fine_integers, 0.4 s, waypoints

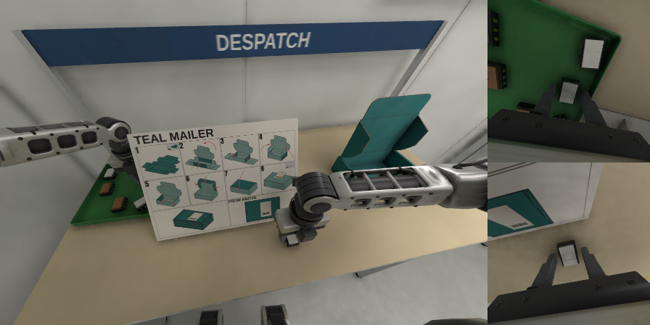R 284 -148 846, 0 0 -100, 13 -99 0, 48. L 506 322 849, 0 0 -100, 18 -98 0, 48. Base. Head -3 46. Camera 121 -5 1310, 70 -4 -72, -6 -100 0
28389,-14839,84596,31310,1994,-16,4758,50634,32186,84948,31274,2881,-44,4797,0,0,0,-593,7990

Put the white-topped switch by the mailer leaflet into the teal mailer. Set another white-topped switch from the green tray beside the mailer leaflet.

28389,-14839,83796,31324,1984,21,4758,50634,32186,84148,31276,2872,-13,4797,18,4,2,-579,7989
